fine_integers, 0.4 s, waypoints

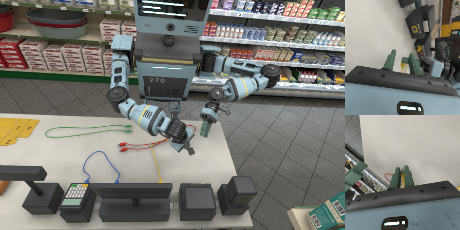R 498 112 944, -30 37 -88, 59 -65 -48, 11. L 463 194 996, 73 -27 -63, 39 -59 71, 34. Base. Camera 1048 -44 1665, -73 9 -68, 3 100 9
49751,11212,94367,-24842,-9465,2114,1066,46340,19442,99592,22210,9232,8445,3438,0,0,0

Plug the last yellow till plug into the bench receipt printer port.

53132,9660,94120,-23128,-6916,2379,0,47818,12467,97102,22168,9185,8542,3438,6,-21,-1
